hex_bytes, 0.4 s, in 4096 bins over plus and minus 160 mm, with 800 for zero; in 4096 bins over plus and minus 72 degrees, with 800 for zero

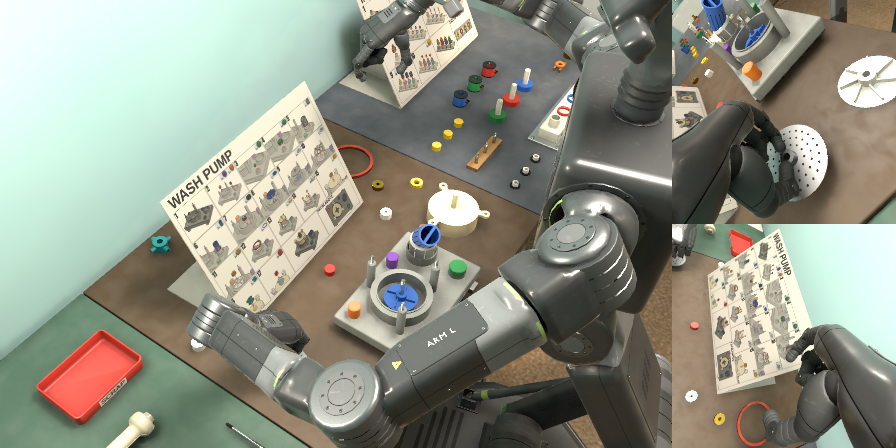R 92 786 1144, -1 100 -1, -94 -1 -34, 41, tips 15 8 117, 15 85 119, 6 44 74, -10 40 66, -21 39 59. L -85 1076 689, 0 100 -1, -77 -1 -64, 5, tips 17 -33 107, 18 -60 108, 6 -45 62, -10 -43 56, -22 -42 51. Base. Camera 1927, 0 72 69, 100 -1 0

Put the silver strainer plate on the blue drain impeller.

8008008008008008009238008008008008008008008008008008008008008008008266F5591800800800FFF800800800800800800800800800800800800800800800800800800
